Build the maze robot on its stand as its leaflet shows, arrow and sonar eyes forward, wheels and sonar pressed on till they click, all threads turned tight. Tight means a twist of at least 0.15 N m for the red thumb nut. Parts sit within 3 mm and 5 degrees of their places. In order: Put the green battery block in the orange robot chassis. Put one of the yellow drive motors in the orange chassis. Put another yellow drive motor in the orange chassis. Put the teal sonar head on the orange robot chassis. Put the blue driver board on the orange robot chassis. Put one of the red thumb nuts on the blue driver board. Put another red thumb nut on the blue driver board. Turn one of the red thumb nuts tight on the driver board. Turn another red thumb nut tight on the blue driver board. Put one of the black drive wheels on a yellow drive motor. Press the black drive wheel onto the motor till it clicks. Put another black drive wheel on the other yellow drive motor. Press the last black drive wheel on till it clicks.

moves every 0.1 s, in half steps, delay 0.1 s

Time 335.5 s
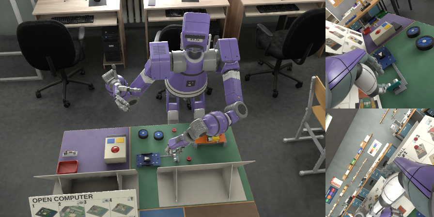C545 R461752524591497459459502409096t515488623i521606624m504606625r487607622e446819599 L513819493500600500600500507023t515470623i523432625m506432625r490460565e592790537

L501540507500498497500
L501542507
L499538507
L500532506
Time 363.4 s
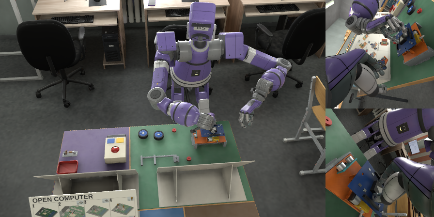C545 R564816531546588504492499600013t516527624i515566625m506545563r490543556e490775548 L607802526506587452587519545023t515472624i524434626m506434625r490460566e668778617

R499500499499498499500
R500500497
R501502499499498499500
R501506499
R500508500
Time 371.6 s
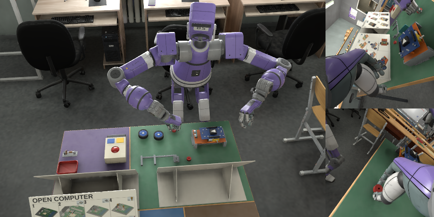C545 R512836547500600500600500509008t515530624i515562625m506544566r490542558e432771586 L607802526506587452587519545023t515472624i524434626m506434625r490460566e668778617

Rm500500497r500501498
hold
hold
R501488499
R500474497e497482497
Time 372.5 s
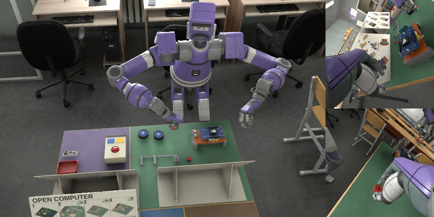C545 R513826546500600500600500509008t515530624i515562625m507544563r490543556e432768584 L607802526506587452587519545023t515472624i524434626m506434625r490460566e668778617

R557414474
R572422470
R588444463e562492421
R600468459e576496415
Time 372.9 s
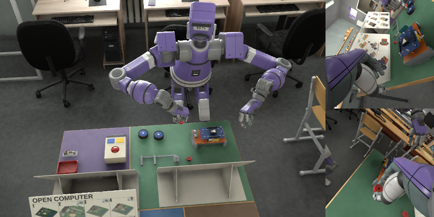C545 R526810541500600500600500509008t515530624i515562625m507544563r490543556e441766571 L607802526506587452587519545023t515472624i524434626m506434625r490460566e668778617

R605492457e585504421
R602508460e586512433
R576522469e566514456
R551536480
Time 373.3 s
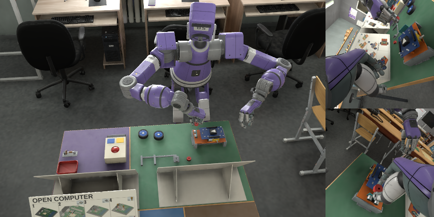C545 R547808532499600500600501510008t515530624i515562625m507544563r490543556e458767557 L607802526506587452587519545023t515472624i524434626m506434625r490460566e668778617

R524538490499502499500
R508532497
R500520500
hold
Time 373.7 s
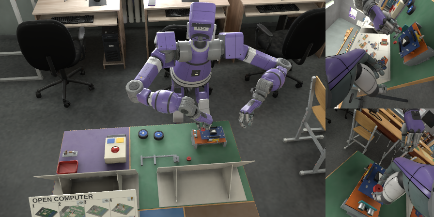C545 R551815530500600500600500509008t515530624i515562625m507544563r490543556e461771556 L607802526506587452587519545023t515472624i524434626m506434625r490460566e668778617

hold
hold
R499502499
R499506499
R499510499499500501500
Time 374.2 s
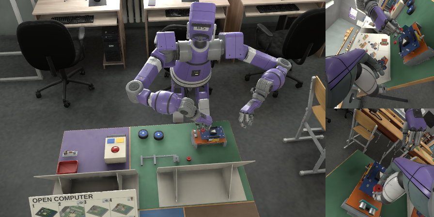C545 R551816530500600500600500509008t515530624i515562625m507544563r490543556e461771557 L607802526506587452587519545023t515472624i524434626m506434625r490460566e668778617

R500510500
R500510500
R500510500
R500510500
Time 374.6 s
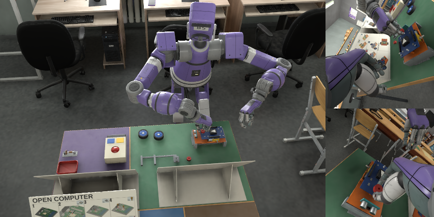C545 R551818530499600499600501509008t515530624i515562625m507544563r490543556e461772557 L607802526506587452587519545023t515472624i524434626m506434625r490460566e668778617

R500508500
R500506500
hold
hold
R500502500500538500500
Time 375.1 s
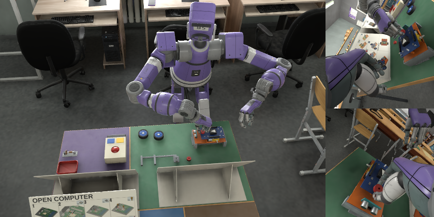C545 R551819530499600499600501509008t515530624i515562625m507544563r490543556e461773557 L607802526506587452587519545023t515472624i524434626m506434625r490460566e668778617

R500502500500578500500i502486496m500501499
R499502501499596499500
R500502500499598499500
R500504500500606500500
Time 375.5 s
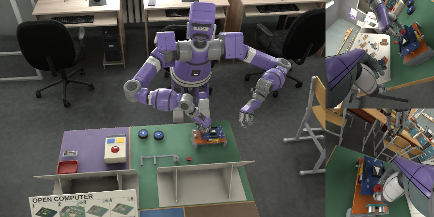C545 R551819530499600499587501451008t514531624i515563625m507545562r490543556e457773559 L607802526506587452587519545023t515472624i524434626m506434625r490460566e668778617

R500504500500614500500
R500504500499622499500
R500504500497624500500
R500502500499602501500t504515495
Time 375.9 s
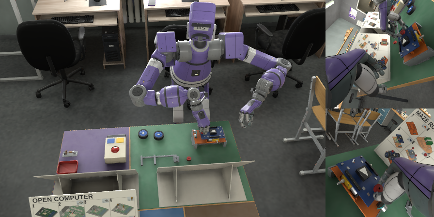C545 R551819530500600500524500403008t514531624i515563625m507545562r490543556e470781555 L607802526506587452587519545023t515472624i524434626m506434625r490460566e668778617

R500502500499554501500
hold
hold
hold
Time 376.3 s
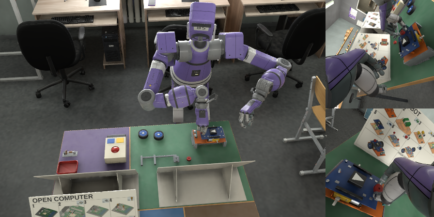C545 R551819530499600500500500400008t516531624i515563625m507545562r490543556e476783554 L607802526506587452587519545023t515472624i524434626m506434625r490460566e668778617

Lt500501501i500498501m500501500
Lt500509502i499488502m500508494
Lt500523502i497474501m499521476
Lt500533499i495467498m500522459
Lt500530497i493473496m500511464
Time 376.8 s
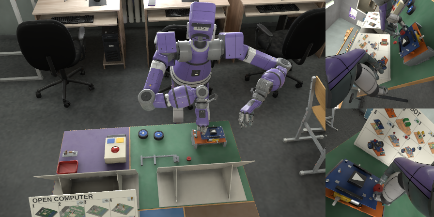C545 R551819530499600500501500400008t516531624i515563625m507545562r490543556e476783554 L607802526506587452587519545040t515487626i522415628m505450609r490460566e668778617

Lt500519497m501501476
Lm501500489
Lm501501494
Lm500500497
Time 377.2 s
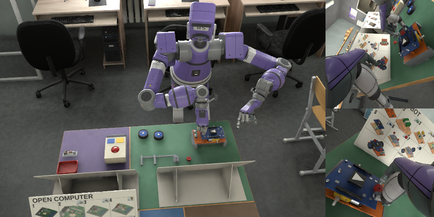C545 R551819530499600500501500400008t516531624i515563625m507545562r490543556e476783554 L607802526506587452587519545071t515512623i516395624m506457576r490460566e668778617

hold
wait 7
Rt501512496i502487496 Lt500493502i499508502
Rt501505499i501495499 Lt500488502i499513502
R500502500t500499500i500501500 Lt500485501i500516501
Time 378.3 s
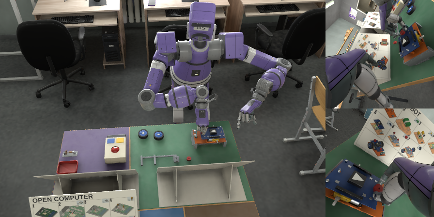C545 R551819530499600500501500400008t516530624i515563625m507545562r490543556e476783554 L607802526506587452587519545062t515506625i515402626m506456574r490460566e668778617

Rt500499500 Lt500489500i500511500
Rt501498500i500502500 Lt500491499i500510499
Ri500502500 Lt500490500i500512500
Rt500497500i500504500 Lt500488500i500512500
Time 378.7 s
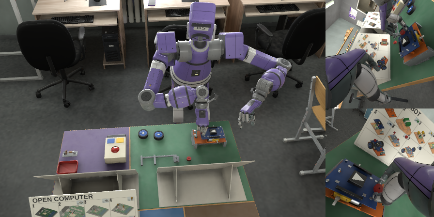C545 R551820530499600500500500400012t516528624i515565625m507545562r490543556e476784554 L607802526506587452587519545040t515492624i515418625m506456574r490460566e668778617

Rm500500501 Lt500488500i500506500
Rm500499505r500498504 Lt500490500i500505500
Rt499498500i500501500m500498507r500498506 Lt500497499i500507499
Rm500498508r500498507 Lt500502500i500501500
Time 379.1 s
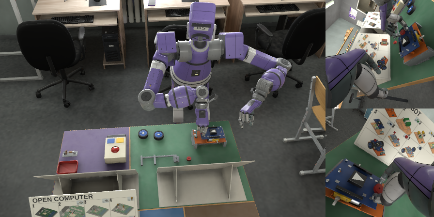C545 R551820530499600500500500400015t516526624i515569625m507544567r490541560e476784554 L607802526506587452587519545023t515480624i515427625m506456574r490460566e668778617

Rm500500503r500499505 Lt500501500i500501500
Rt500499501m500500502r500500504 Lt501488498i501510498m500500498r500500499
Rm500500502 Lt500499500i500501500m500501500r500500501
Rm500500502 Lt500494499i500505499m500501500r500500499
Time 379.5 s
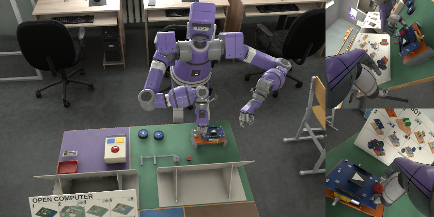C545 R551820530499600500500500400017t515524624i515569625m507543571r490540566e476784554 L607802526506587452587519545015t516475623i516433624m506457573r490460566e668778617

Rm500500502 Lt499504501i499494501m500500501r500500501
Rm500501502 L497500500
R500490500 L480506492503496503500
R500476500 L456512482508490506500t500501500
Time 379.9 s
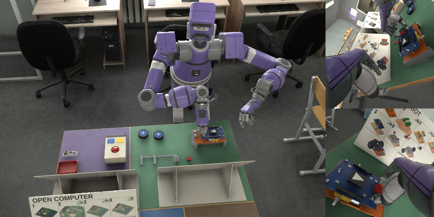C545 R551819530499600500500500400017t515524625i515569625m507543573r490540566e476783554 L605802525505588452587520546021t515478624i515428625m506457574r490460567e668780615

R500462500 L431518468514484508500
R499454501e503464486 L412518461517480511500
R490456510504494501500e486460489 L401518458517480511500
R476460521510484501500 L394518456517478511500
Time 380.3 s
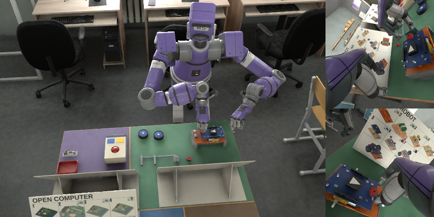C545 R550811531499600501502501400017t515524625i515569625m507544574r490540566e476777551 L589806518504593463579520558022t515479624i515427625m506457574r490460567e655792598

R455472537516472501500 L392518455518476510500
R439484547518462501500 L397518456517476508500
R428492550520454500500 L397518456518476507500
R422494550518446499500 L394520454520476508500
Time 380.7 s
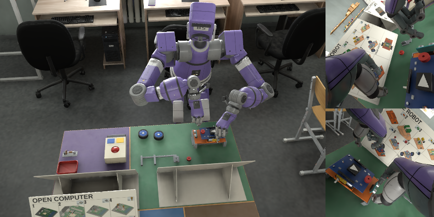C545 R539806540496599512526512404017t515524625i515569625m507544574r490540566e461774557 L567810510503597477566515573022t515479624i515427625m506457574r490460567e635798580

R418494540517444497500 L394520454518476507500
R418494528513444496500 L397524456517476506500
R419494516506444494500 L402530459517476506500
R421494506499444493500 L409538461518478504500
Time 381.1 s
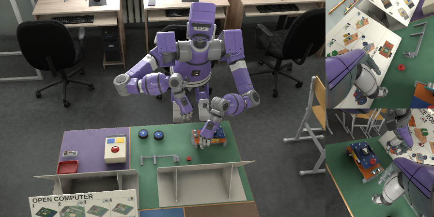C545 R523805547492598517562518423017t515524625i515569625m507544574r490540566e439769575 L546815501501600491552507585022t515479624i515427625m506457574r490460567e612798569

R422494493493444493500 L424538466516480504500
R425494482489446494500 L443534475511484503500
R429494472483448497500 L470524485
R432494463480448500500
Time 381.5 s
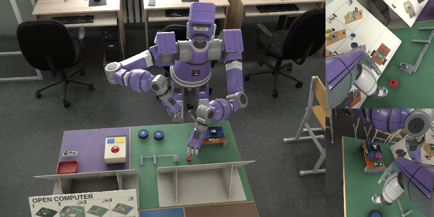C545 R507804543491599506587511451017t515524625i515569625m507544574r490540566e428763591 L533822496500600501542499591022t515479624i515427625m506457574r490460567e597796565

R435494455475448503500
R438496449472450503500
R443498444469452506500 L500500500
R443498438466454509500
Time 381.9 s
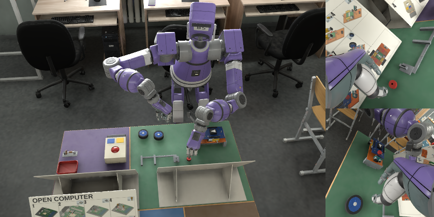C545 R494803532491598484598506483017t515524625i515569625m507544574r490540566e426761596 L533822496500600500542500591022t515479624i515427625m506457574r490460567e597796565

R449498435465458510500
R452498432463462511500e501498496
R460498441467468513500
R469498452473474513500
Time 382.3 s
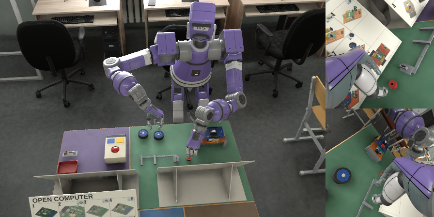C545 R484802518492591458599512508017t515524625i515569625m507544574r490540566e426761595 L533822496500600500542500591022t515479624i515427625m506457574r490460567e597796565

R483500472484486507500
hold
L500500500
hold
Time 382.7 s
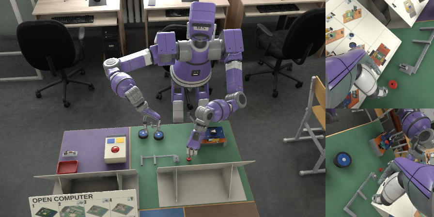C545 R482802514492587452598516513017t515524625i515569625m507544574r490540566e427762594 L533822496500600500542500591022t515479624i515427625m506457574r490460567e597796565

L500502500
L499510501
L496522501
L494534503
L493540501
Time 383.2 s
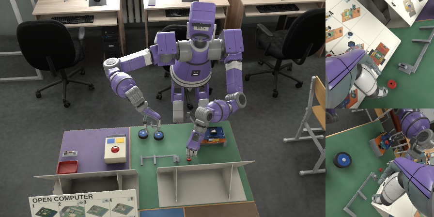C545 R482802514492587452598516513017t515524625i515569625m507544574r490540566e427762594 L533825496500600500542500591022t515479624i515427625m506457574r490460567e597798567

L494542503
L493540504
L494532503
L496524501
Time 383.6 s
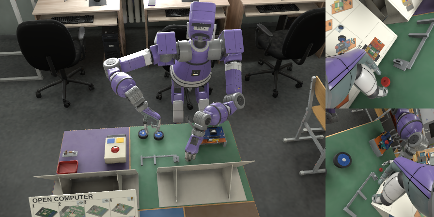C545 R482802514492587452598516513017t515524625i515569625m507544574r490540566e427762594 L531833497500600500542500591022t515479624i515427625m506457574r490460567e596801569

L499514501
hold
hold
hold
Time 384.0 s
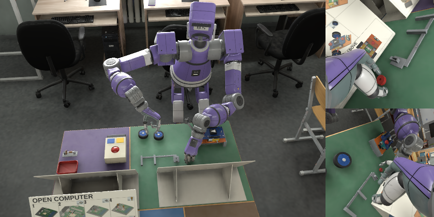C545 R482802514492587452598516513017t515524625i515569625m507544574r490540566e427762594 L531836497500600500542500591022t515479624i515427625m506457574r490460567e596801569

Lt500495500i500504500
Lt500490500i500510500
Lt500497500i500502500r500500499
Lt501492498i501507498m500500498r500500498
Lt500498500i500503500m500500501r500500499
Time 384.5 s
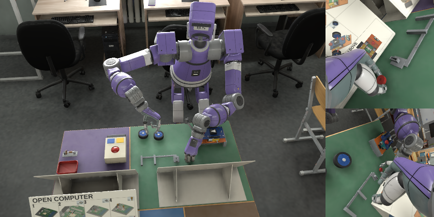C545 R482802514492587452598516513017t515524625i515569625m507544574r490540566e427762594 L531836497500600500542500591012t515472624i516433625m506457574r490460566e596801569

Lm500500501
Lt500499500i500501500m500500501
Lt501491497i501508497m500500497r500500498
Lt501485495i502514495r500500497
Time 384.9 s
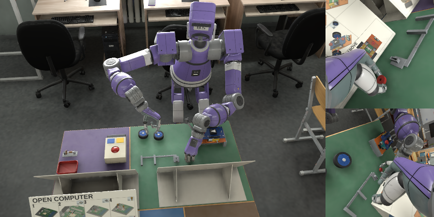C545 R482802514492587452598516513017t515524625i515569625m507544574r490540566e427762594 L531836497500600500542500591009t515470624i516435625m506457574r490460565e596801569

Li502513496m500500497
Lt502485496i502514496m500500497r500500497
Lt502486496m500500497r500500497
Lm500500497
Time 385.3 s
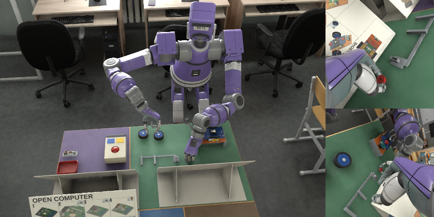C545 R482802514492587452598516513017t515524625i515569625m507544574r490540566e427762594 L531836497500600500542500591007t514469623i516436625m506457569r490460561e596801569

Lm500500497r500499497
hold
Lt503486496m500500497r500499497
hold
hold
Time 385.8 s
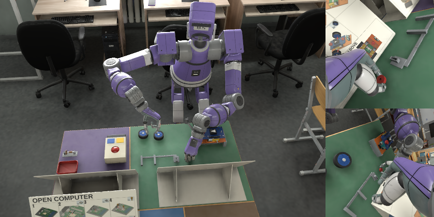C545 R482802514492587452598516513017t515524625i515569625m507544574r490540566e427762594 L531836497500600500542500591007t515469623i516436625m506456565r490458557e596801569

R518500504504488504500i500501500 L500488500m500499498r500499499
R540502508510476510500 L501474499e506488489
R559502511516464516500 L504458499497498500500
R571504514518458518500 L508450503494496500500
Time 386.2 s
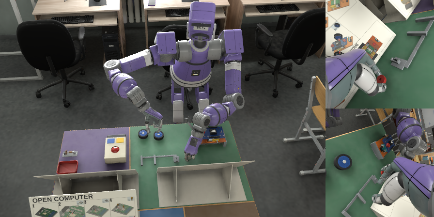C545 R487802516493589455595519525018t515524625i515570625m507544574r490540566e431765587 L531832497500600500542500591008t515469624i516436625m506456563r490458556e597800568

R578502515520454520500e558514414 L517440511484494499500
R582504517520450520500e566508411 L524432521473490499500
R582502517520448517500 L537428534463484500500
R582504517520450514500 L547428544460478500500
